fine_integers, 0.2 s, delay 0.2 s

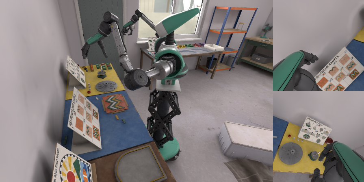R 390 -343 551, 0 0 -100, 100 10 0, 11, tips 18 28 107, 18 65 108, 6 44 74, -10 40 66, -22 39 59. L 445 317 564, 0 0 -100, -98 -19 0, 96, tips 15 12 123, 21 -106 124, 4 -106 125, -13 -107 122, -28 -104 102. Base. Camera 110 1063 837, 10 -83 -55, -99 -14 3
38987,-34304,55125,-21081,-23254,-27,1092,1785,2848,10668,1752,6524,10771,624,4357,7396,-974,4011,6591,-2151,3949,5923,44520,31664,56419,24253,-19937,-23,9600,1506,1202,12308,2108,-10567,12423,399,-10620,12530,-1252,-10691,12154,-2813,-10440,10220,0,0,0

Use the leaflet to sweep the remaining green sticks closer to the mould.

38988,-34177,55157,-21089,-23260,4,1119,1783,2850,10629,1752,6500,10759,619,4386,7345,-976,3967,6564,-2134,3955,5919,44513,31795,56386,24247,-19932,6,9600,1506,1202,12308,2108,-10567,12423,399,-10620,12530,-1252,-10690,12154,-2813,-10440,10220,114,-1198,-868
